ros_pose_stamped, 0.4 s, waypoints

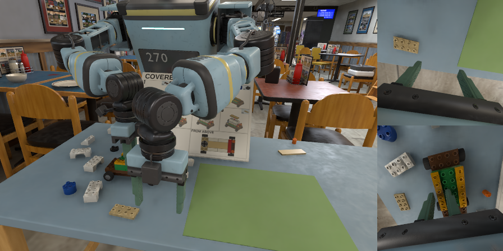R 504 54 70, 0 1 -100, -98 -19 0, 25. L 639 207 70, 1 0 -100, -10 99 0, 81. Base. Camera 982 383 401, -88 -29 -37, -32 95 2
right_pose: {position: {x: 0.5037, y: 0.0536, z: 0.0705}, orientation: {x: -0.771, y: 0.636, z: 0.001, w: 0.003}}
right_gripper: {position: 0.0245}
left_pose: {position: {x: 0.6391, y: 0.2070, z: 0.0699}, orientation: {x: -0.051, y: 0.999, z: -0.002, w: 0.006}}
left_gripper: {position: 0.0807}
base: {forward: 0.0000, left: 0.0000, turn_left: 0.000}

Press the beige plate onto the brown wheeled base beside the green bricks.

right_pose: {position: {x: 0.5152, y: 0.0206, z: 0.1092}, orientation: {x: -0.776, y: 0.631, z: 0.000, w: -0.003}}
right_gripper: {position: 0.0485}
left_pose: {position: {x: 0.6389, y: 0.2070, z: 0.0693}, orientation: {x: -0.051, y: 0.999, z: -0.002, w: 0.005}}
base: {forward: 0.0002, left: 0.0000, turn_left: 0.000}
